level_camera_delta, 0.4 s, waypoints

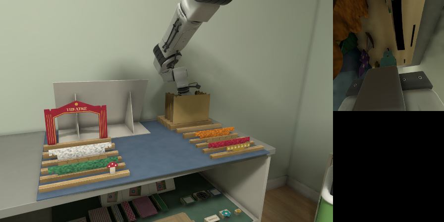R 132 360 1323, 22 97 10, -42 0 91, 2. Base. Camera 427, 1 26 97, 100 -3 0

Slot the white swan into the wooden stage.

R501501500500500500510 B500500500
